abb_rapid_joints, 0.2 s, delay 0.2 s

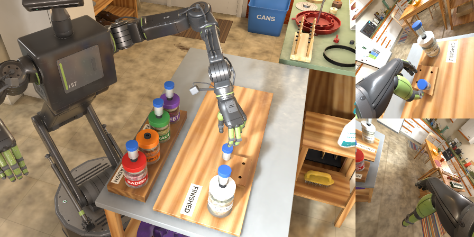R joints 52 83 -11 128 87 -98 39, 360 -351 281, 0 0 -100, 100 0 0, 96, tips 15 -12 123, 21 106 124, 4 106 125, -13 107 122, -28 104 102. L joints 114 48 -120 89 90 -44 26, 596 250 148, 0 1 -100, -96 28 0, 54, tips 15 -12 125, 24 -81 126, 6 -81 125, -10 -40 66, -21 -39 60. Torso joints 376. Base. Camera 1112 -414 991, -56 48 -68, 65 76 0
T_ROB_R: MoveAbsJ [52.2,82.7,-10.9,127.6,87.1,-97.8,39.1], vmax, fine, tool0;
T_ROB_R: g_MoveTo 96.0;
T_ROB_R: Set_thumb [14.9,-12.0,123.1];
T_ROB_R: Set_index [21.1,105.6,124.2];
T_ROB_R: Set_middle [3.9,106.3,125.3];
T_ROB_R: Set_ring [-12.5,106.7,121.6];
T_ROB_R: Set_little [-28.1,104.4,102.2];
T_ROB_L: MoveAbsJ [113.8,47.8,-120.4,88.5,90.3,-44.3,26.3], vmax, fine, tool0;
T_ROB_L: g_MoveTo 53.7;
T_ROB_L: Set_thumb [15.5,-12.4,124.8];
T_ROB_L: Set_index [23.6,-80.8,125.5];
T_ROB_L: Set_middle [6.3,-81.3,125.4];
T_ROB_L: Set_ring [-9.8,-40.1,65.8];
T_ROB_L: Set_little [-21.5,-39.0,60.0];
Set_torso [376.1];
Set_base [0.0,0.0,0.0];

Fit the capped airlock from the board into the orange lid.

T_ROB_R: MoveAbsJ [52.0,82.9,-10.8,127.6,87.2,-97.5,39.1], vmax, fine, tool0;
T_ROB_L: MoveAbsJ [113.4,46.4,-123.7,88.1,85.3,-42.4,36.1], vmax, fine, tool0;
T_ROB_L: g_MoveTo 53.8;
T_ROB_L: Set_thumb [15.4,-12.5,124.8];
T_ROB_L: Set_index [23.6,-81.0,125.5];
T_ROB_L: Set_middle [6.3,-81.5,125.4];
T_ROB_L: Set_ring [-9.8,-40.1,65.6];
T_ROB_L: Set_little [-21.2,-39.3,60.2];
Set_base [0.0,-0.1,0.0];
